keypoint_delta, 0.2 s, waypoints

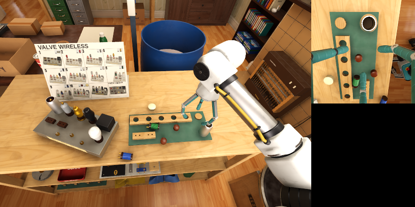R 196 523 335, -1 100 -1, -42 -1 -91, 72, tips 0 -43 199, 37 22 199, -37 21 200. Base. Camera 674, 4 80 60, 100 -4 0

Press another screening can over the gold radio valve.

R564527492503499505499500496i500500500m500500500 B500500500
